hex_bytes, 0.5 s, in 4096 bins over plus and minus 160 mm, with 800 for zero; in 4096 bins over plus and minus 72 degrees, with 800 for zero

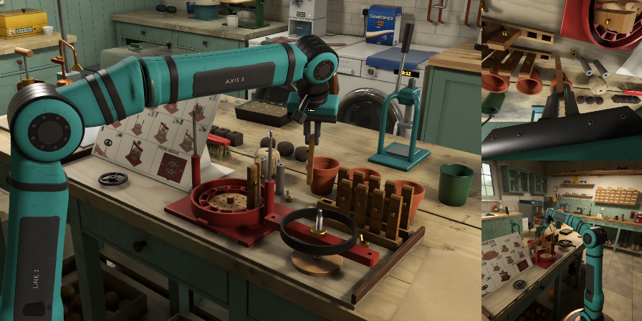R 172 461 1217, 8 93 36, -97 -1 24, 11. Camera 660, 0 39 92, 100 0 0

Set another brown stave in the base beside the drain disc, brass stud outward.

88496677B9C3805C7CFFF
